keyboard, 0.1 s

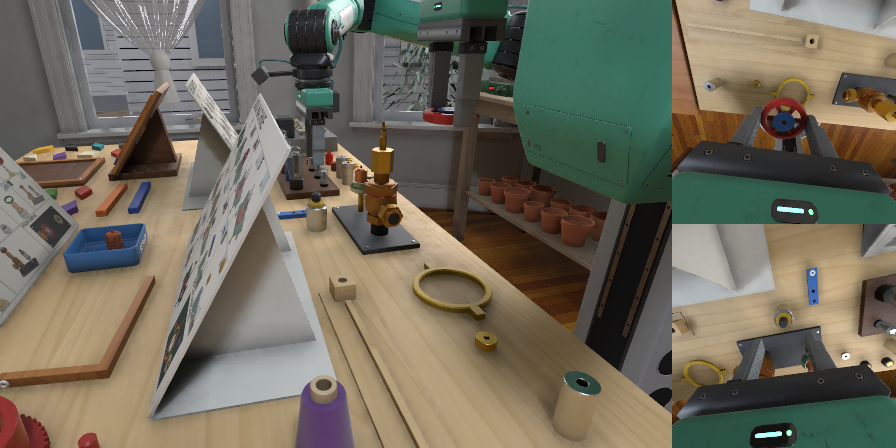R -40 193 780, 1 100 0, -23 0 97, 56. L 130 73 496, 1 100 0, -20 0 98, 59. Base. Camera 344, 0 40 92, 100 0 0

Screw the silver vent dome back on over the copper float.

R> f16 L> x10
